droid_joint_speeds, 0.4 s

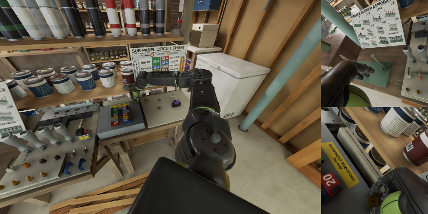R joints 101 79 -110 87 73 -48 35, 516 -525 906, 1 1 -100, 95 -31 0, 4, tips 4 33 123, 22 61 125, 7 44 72, -10 42 64, -21 40 57. L joints 101 30 -68 85 67 -96 49, 574 138 1145, 0 0 -100, -100 0 0, 96, tips 15 12 123, 21 -106 124, 4 -106 125, -13 -107 122, -28 -104 102. Torso joints 379. Base. Head -61 40. Camera 64 -76 1358, 37 -67 -64, -88 -48 0

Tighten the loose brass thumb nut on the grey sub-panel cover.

[0.00, 0.00, 0.00, 0.00, 0.00, 0.00, 0.00, 1.00, -0.003, -0.004, 0.001, -0.004, 0.006, 0.002, 0.000, 0.000, 0.000, 0.000, 0.000, 0.000, 0.000, 0.000, 0.000, 0.00, 0.00, 0.00, 0.00, 0.00, 0.00, 0.00, 0.00, 0.000, 0.000, 0.000, 0.000, 0.000, 0.000, 0.000, 0.000, 0.000, 0.000, 0.000, 0.000, 0.000, 0.000, 0.000, 0.000, 0.000, 0.000, 0.000, 0.00, 0.00]
